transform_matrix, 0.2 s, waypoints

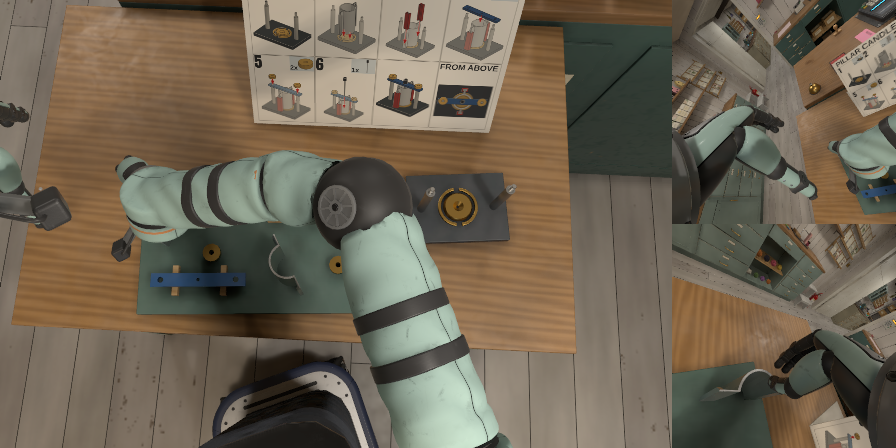R 550 17 986, 0 0 -100, 94 34 0, 13, tips 13 27 103, 18 51 105, 4 54 105. L 467 32 1350, 0 0 -100, -100 0 0, 81, tips 13 10 103, 18 -89 104, 3 -90 105. Base. Camera 226 -174 1829, 21 -7 -98, -32 -95 0
right matrix: -0.341 0.940 0.002 0.550 0.940 0.341 -0.002 0.017 -0.003 0.001 -1.000 0.986; gripper: 0.013; thumb: 0.013 0.027 0.103; index: 0.018 0.051 0.105; middle: 0.004 0.054 0.105
left matrix: 0.002 -1.000 0.000 0.467 -1.000 -0.002 -0.004 0.032 0.004 0.000 -1.000 1.350; gripper: 0.081; thumb: 0.013 0.010 0.103; index: 0.018 -0.089 0.104; middle: 0.003 -0.090 0.105
base: 0.000 0.000 0.000

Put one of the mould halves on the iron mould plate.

right matrix: -0.341 0.940 0.003 0.550 0.940 0.341 -0.002 0.017 -0.003 0.002 -1.000 0.981; gripper: 0.011; thumb: 0.013 0.027 0.104; index: 0.018 0.052 0.104
left matrix: 0.001 -1.000 0.000 0.467 -1.000 -0.001 -0.002 0.031 0.002 0.000 -1.000 1.350
